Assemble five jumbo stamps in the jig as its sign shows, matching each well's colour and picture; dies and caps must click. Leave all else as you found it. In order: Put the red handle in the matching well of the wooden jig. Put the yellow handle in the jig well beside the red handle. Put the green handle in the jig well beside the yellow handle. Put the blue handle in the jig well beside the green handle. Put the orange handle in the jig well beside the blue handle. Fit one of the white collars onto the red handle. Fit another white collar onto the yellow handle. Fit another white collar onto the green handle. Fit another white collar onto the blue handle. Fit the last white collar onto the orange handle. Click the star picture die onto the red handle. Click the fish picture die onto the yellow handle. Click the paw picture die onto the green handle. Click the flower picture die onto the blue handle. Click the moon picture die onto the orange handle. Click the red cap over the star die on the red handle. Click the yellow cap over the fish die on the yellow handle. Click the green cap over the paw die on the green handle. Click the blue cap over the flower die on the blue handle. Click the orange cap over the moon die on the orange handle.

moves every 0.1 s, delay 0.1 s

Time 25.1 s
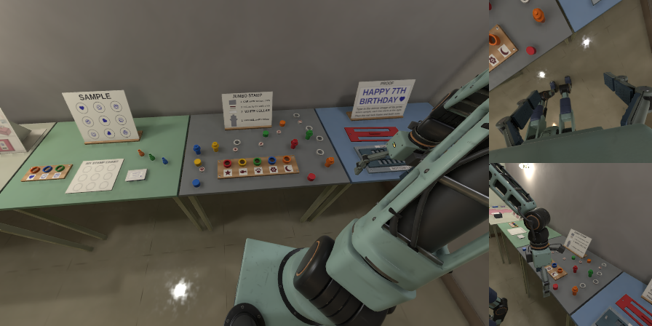C554 R620629328500600500598500480138e567506282

hold
B504500503
B514501510
B527503519
B540505528
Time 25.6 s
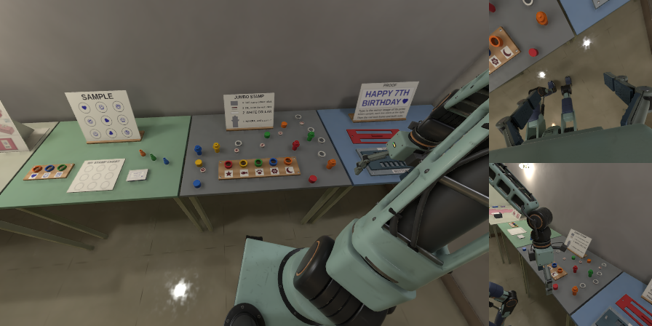C554 R620629329500600500598500480138e567506283

B551506535
B557507539
B560508542
B560508543
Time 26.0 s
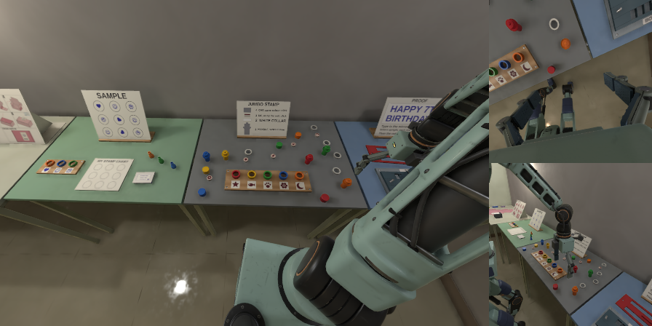C554 R620629329500600500598500480138e567506282

B557507540
B550506535
B540504528
B528503520
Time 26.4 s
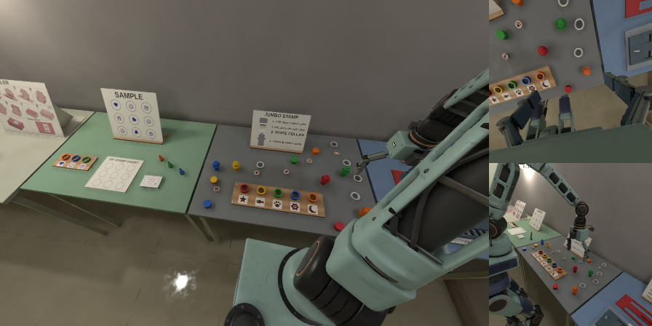C555 R620629328500600499598500480138e568506282

B515502511
hold
hold
hold
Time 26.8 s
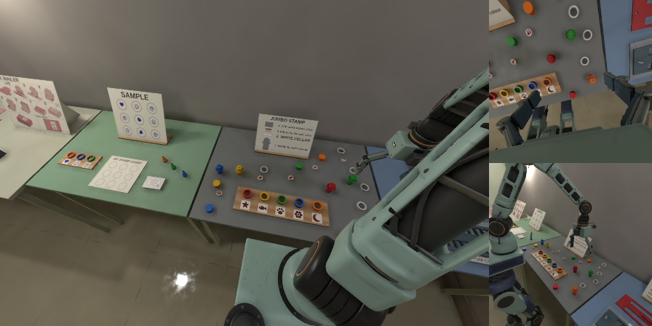C554 R620629328500600500598500480138e568506282

hold
hold
hold
R495510505500500500460
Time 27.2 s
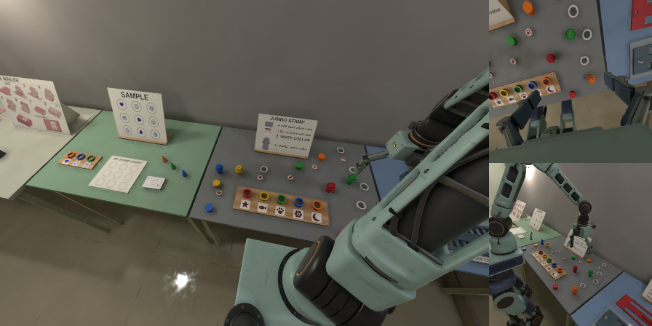C554 R620629328500600500598500480138e567506282

R490521511500500500460
R487530516500500500460
R485534518500500500460
R483536519500500500460
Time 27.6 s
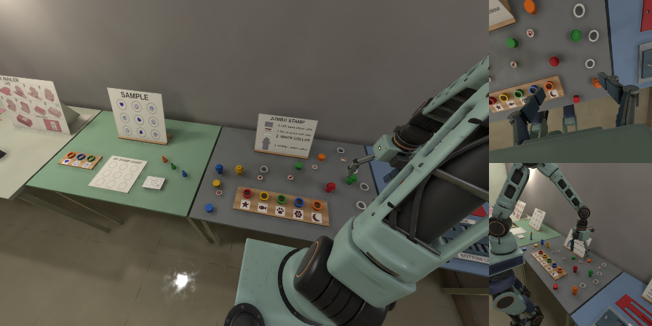C554 R615641335500600499598500480107e570510290

R483536520501499499460
R484536519501499499460
R485535518501500500467
R487533516
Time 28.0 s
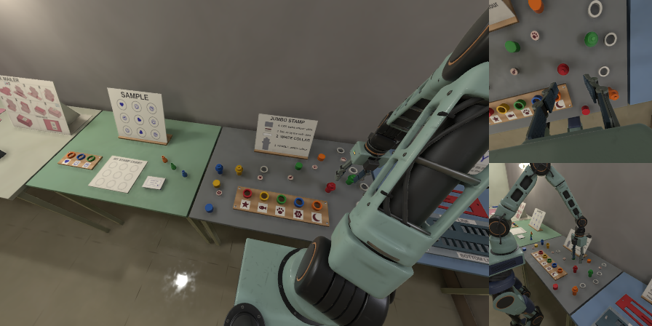C554 R608657343500600500598500480048e573518301

R490529512
R495519506
R498510502
R500504500
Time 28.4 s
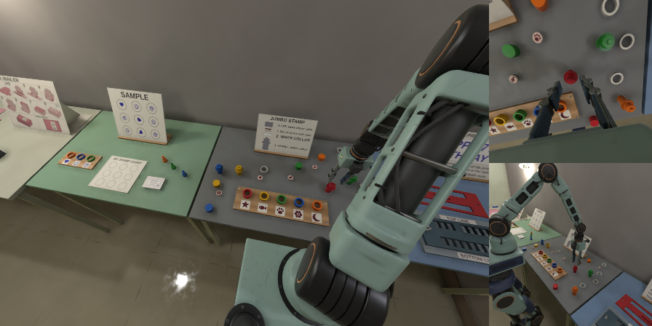C554 R605666346500600500598500480044e574523307

hold
hold
hold
hold
R500506499
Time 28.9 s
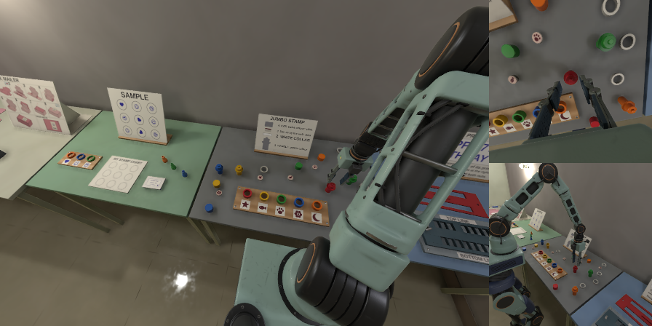C554 R605666346500600500598500480044e575523307

R500513498
R500517499
R500515500
R500511500
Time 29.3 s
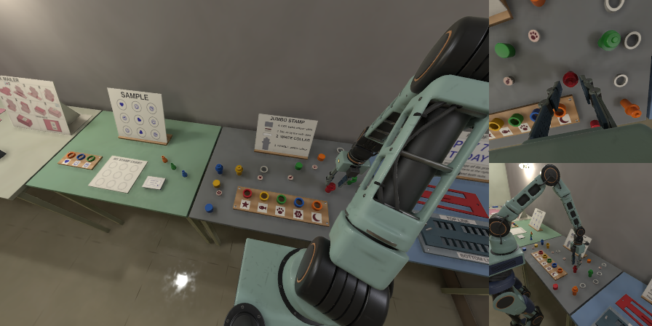C554 R605672346500600500598500480045e577527310

R500507500500500500460
R500504499500500500460
R500502500500500500460
R500501500500500500464
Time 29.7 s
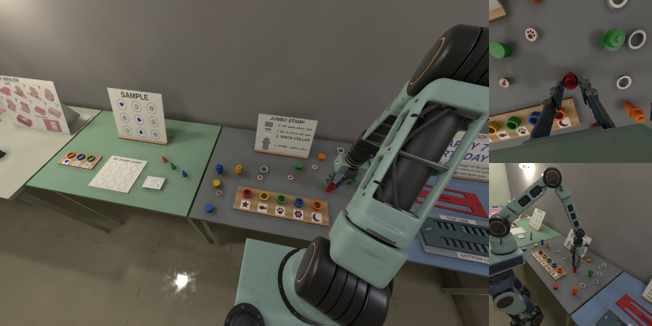C554 R605675346500600500598500480027e578529311

hold
hold
hold
hold
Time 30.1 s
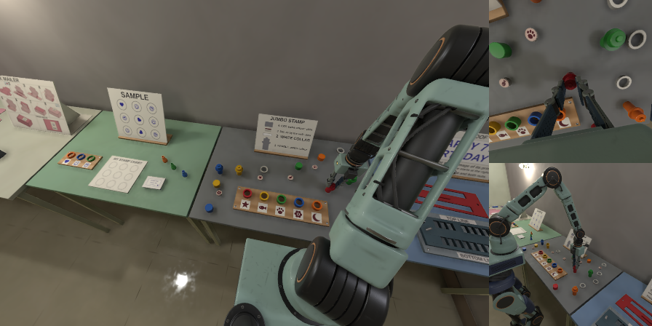C554 R605675346500600500598500480026e578529311

R500494500
R497487500
R480482498
R461482497
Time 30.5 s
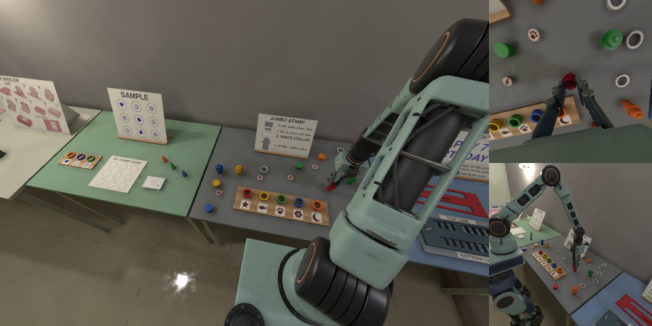C554 R601670345500600500598500480026e574525308

R450486497
R447490497
R448493497
R448494497
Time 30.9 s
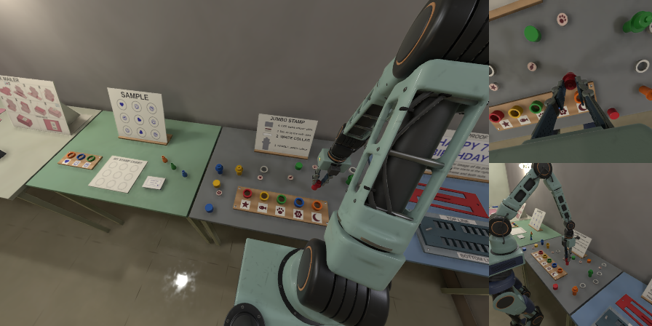C554 R579665344501600500598499480026e560517307

R447496497
R447496496
R447496496
R447496497
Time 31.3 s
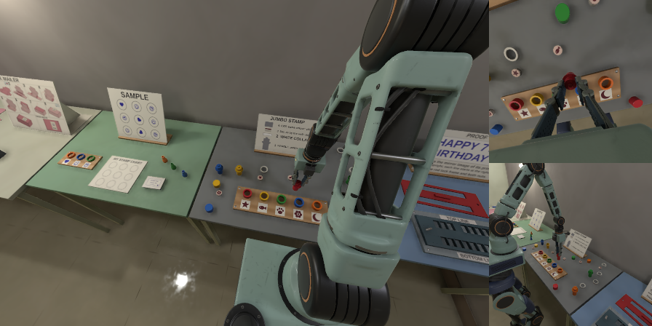C554 R556663343501600500598499480026e545514305

R447498497
R448498497
R448498496
R447498496
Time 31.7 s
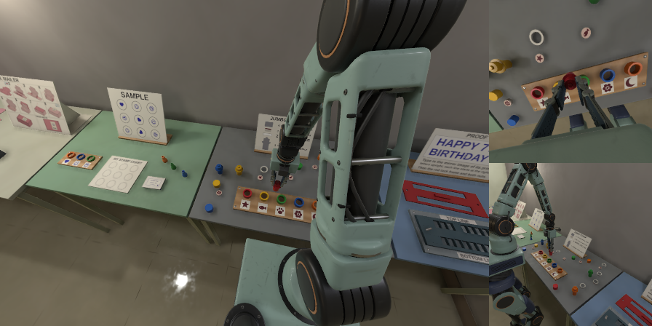C554 R533662341501600500598499480026e531513303

R447499496
R448500496
R454502497
R462504498
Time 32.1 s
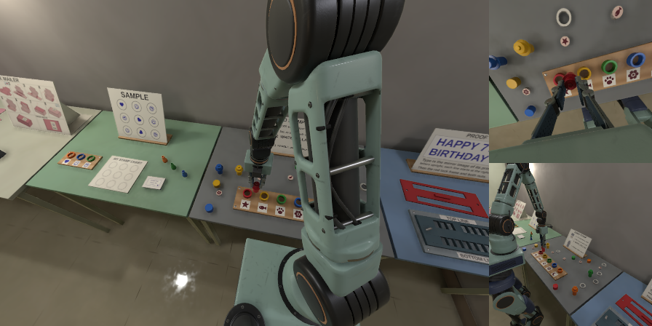C554 R511662340501600500598499480026e518514301

R478505499
R494506500
R501504500
hold
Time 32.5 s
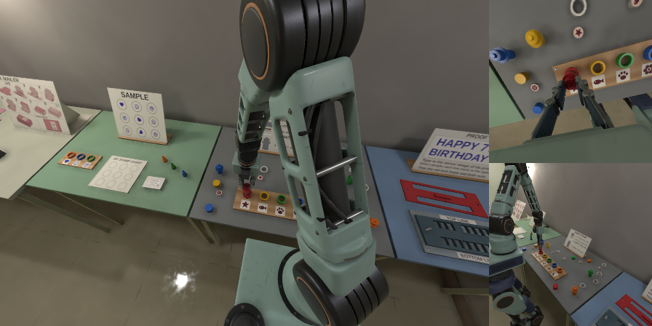C554 R505664340500600500598500480026e515515302

hold
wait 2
R501504500500500500505
R502508499
R502510499
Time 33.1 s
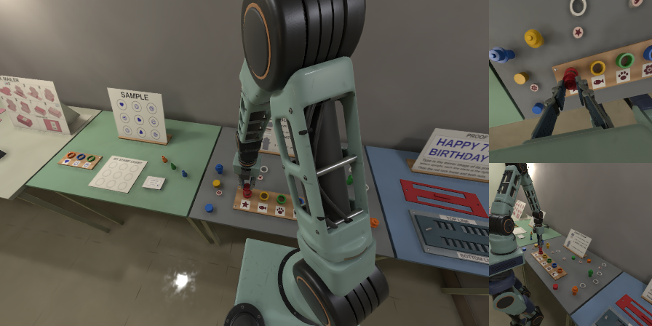C554 R506665340500600500598500480026e515516303

R501510499
R500512500
R500512500500500500518
R500508500
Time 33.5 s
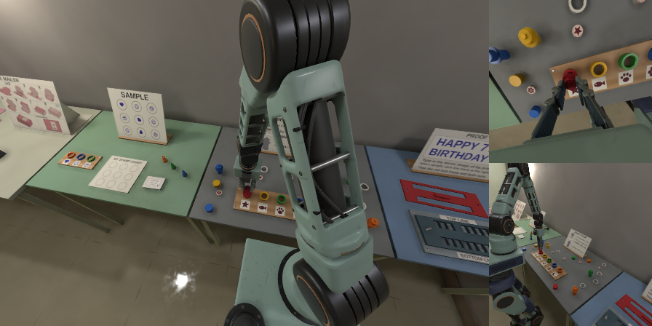C554 R506670339500600500598500480028e514520307

hold
hold
hold
hold
R500491500
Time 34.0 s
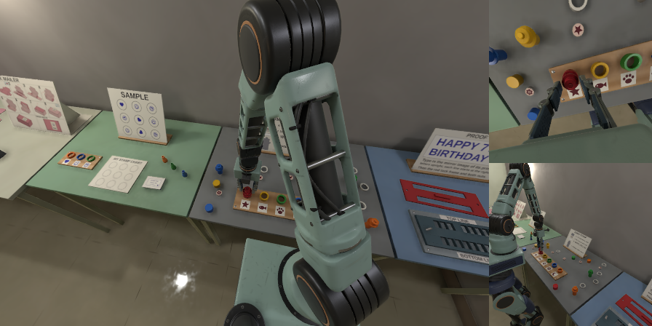C554 R506672339500600500598500480044e514520307

R499482502
R495479514
R491481528
R488487537
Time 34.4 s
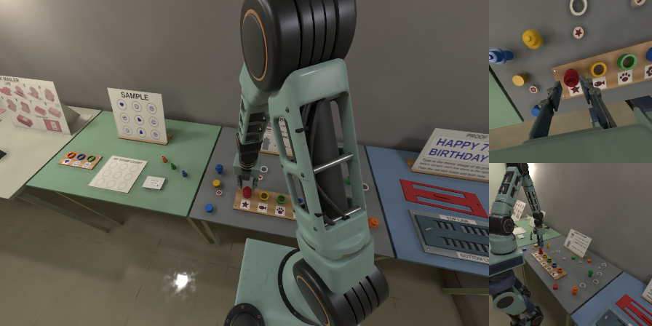C554 R505665344500600500598500480044e514517304

R487494540
R487500542
R487503541
R489506536500500501500
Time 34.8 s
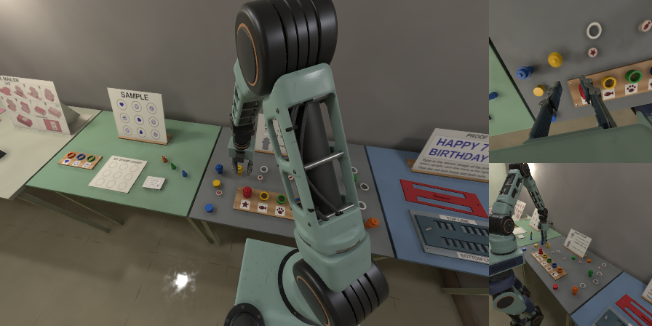C554 R499662361501600500598499480044e512524310

R491509529
R495509516
R498507504
R500504500
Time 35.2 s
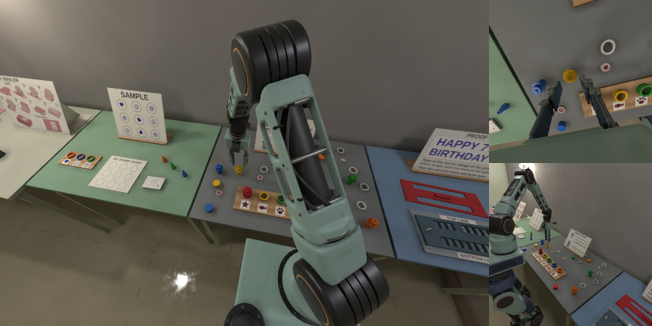C554 R496666371500600499598500480044e511530315

hold
hold
hold
hold
R500512500
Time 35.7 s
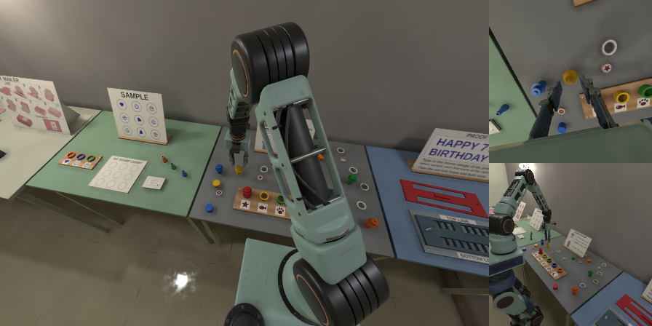C554 R496667371500600500598500480044e511530316

R499523501
R499521501
R500510500501500500460
R500503500501500500460
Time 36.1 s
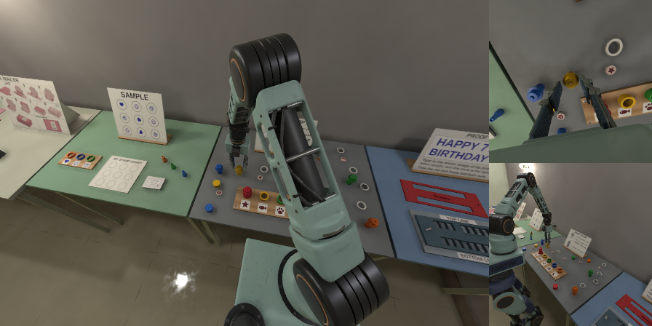C554 R496674371500600500598500480044e509534319

R500502499500500500460
R500501500500500500465
hold
hold
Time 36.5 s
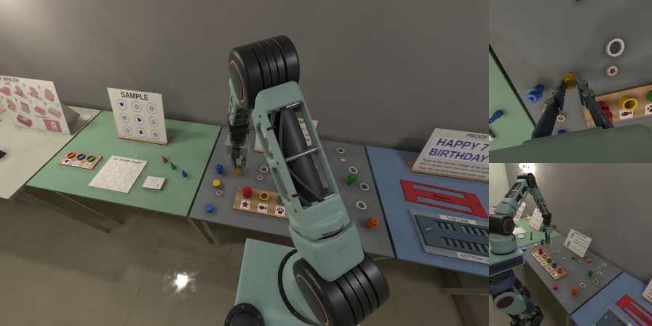C554 R496674371500600500598500480026e509535319

hold
hold
R500494500
R502487498
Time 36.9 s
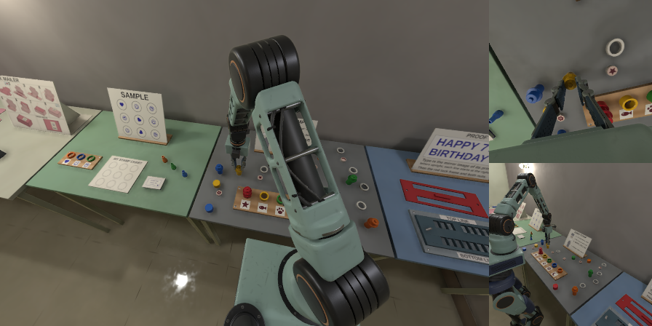C554 R496674371500600500598500480026e509534319

R512483486
R523483473
R528486467
R529489466
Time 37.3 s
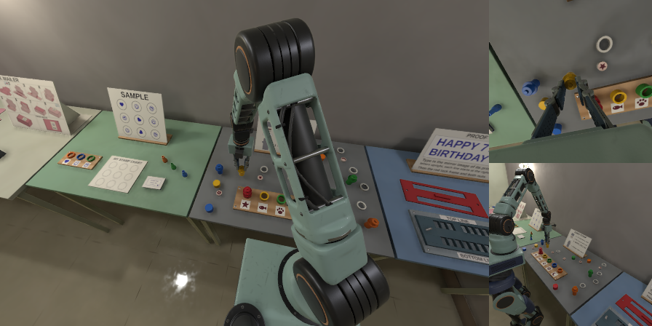C554 R503667363499600501598501480026e515524312

R529491466
R529491465
R529493465499500499500
R529495467
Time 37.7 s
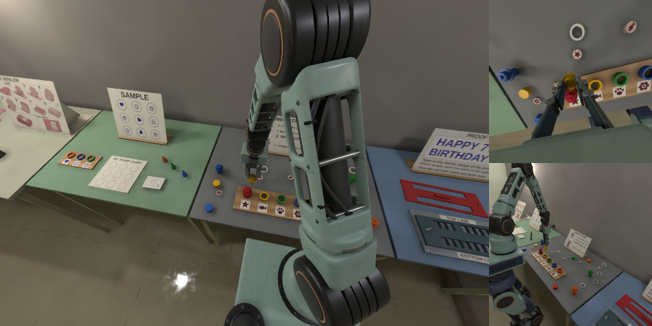C554 R515663348499600501598501481026e523515305

R526497471
R521500475
R512504485
R504506496
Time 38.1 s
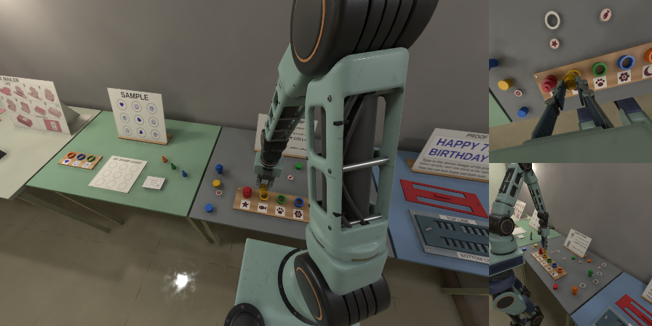C554 R525663336500600501598500480026e528512301

R500504500
hold
hold
hold
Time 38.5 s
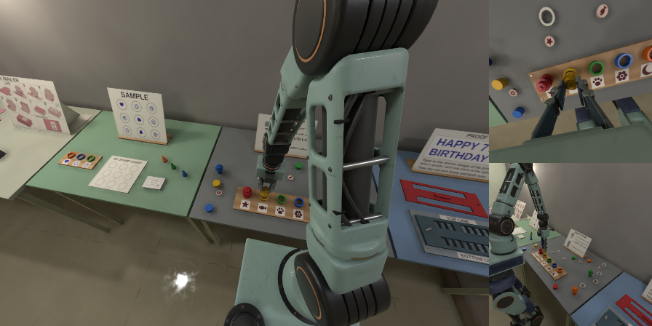C554 R526664336500600500598500480026e528512302

hold
R500504500500500500504
R500509500
R499511500
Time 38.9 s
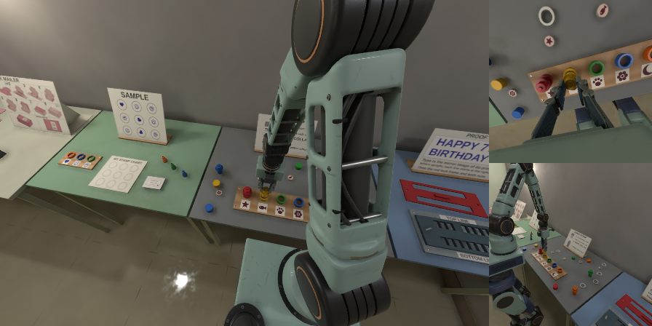C554 R526666336500600500598500480026e527514304

R499510500
R500511499
R500512499500500500518
R500508500
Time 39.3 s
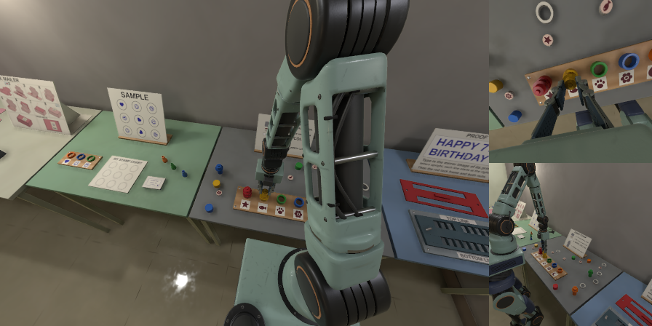C554 R525671335500600500598500481032e527517308

hold
hold
hold
hold
R500491500
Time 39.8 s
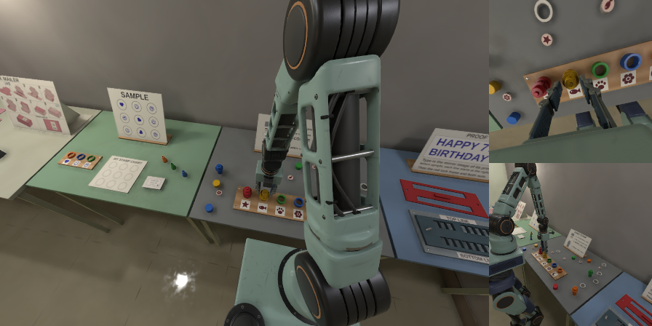C554 R525671335500600500598500481044e527517309

R503482501
R516473503
R531469506
R543476508
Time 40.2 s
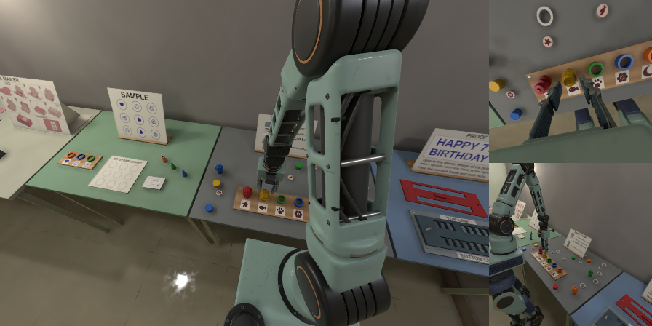C554 R530662336500600500598500481044e532510300

R549486510
R552493511
R553496511
R554499510
